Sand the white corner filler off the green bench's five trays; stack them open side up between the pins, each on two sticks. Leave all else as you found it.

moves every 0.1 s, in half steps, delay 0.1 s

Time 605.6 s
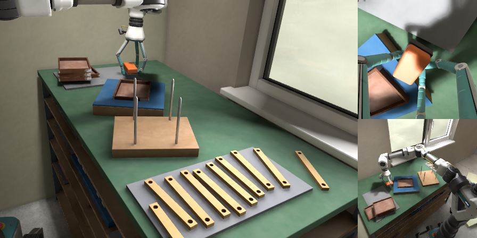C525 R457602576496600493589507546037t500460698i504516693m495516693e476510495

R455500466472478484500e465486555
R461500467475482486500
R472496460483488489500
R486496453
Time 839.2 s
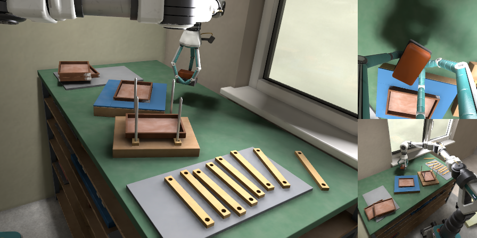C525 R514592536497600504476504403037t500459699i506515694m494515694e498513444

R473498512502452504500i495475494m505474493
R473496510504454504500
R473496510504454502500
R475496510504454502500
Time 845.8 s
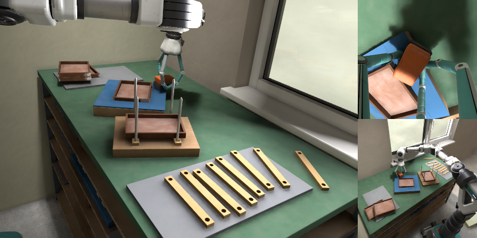C525 R495603546491599505554509417037t500460698i505516694m495516694e496517453

R469496487
R478496458
R510496473
R527496508
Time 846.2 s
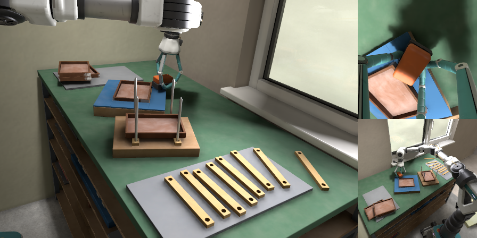C525 R493603545492600505554509416037t500460698i505517694m495517694e496517453

R511494529
R484496524
R471498487
R478496458
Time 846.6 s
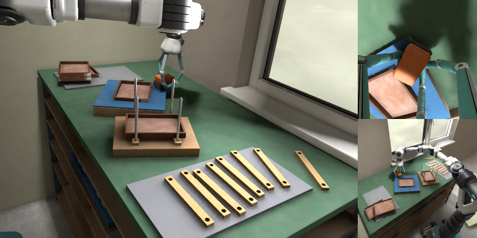C525 R494603549491599504555509417037t500460698i505516694m495516694e495519456

R510496473
R527496508
R511494529
R482496524
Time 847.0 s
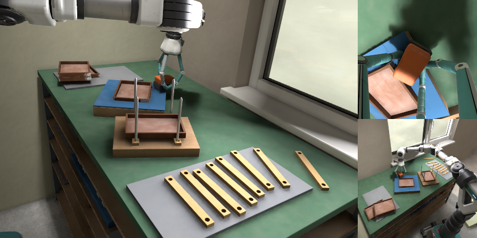C525 R495603546491599505554509417037t500460698i505516694m495517694e496517453

R469496487
R478498458
R510496473
R527496508
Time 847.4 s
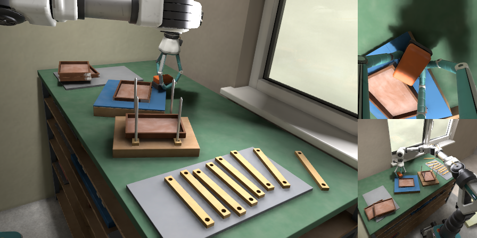C525 R493603545492600505554509416037t500460698i505517694m495517694e496518453

R511494529
R484496524
R471496487
R482496455500502500500
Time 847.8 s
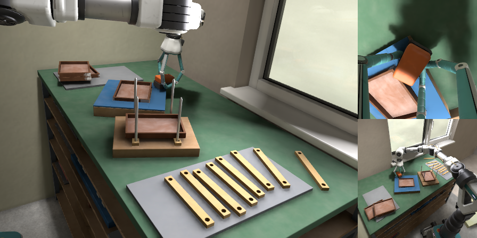C525 R494603549491599504555509417037t500460698i505516694m495517694e495519456

R530496451498512502500
R567496464496522504500
R571494482496520504500
hold
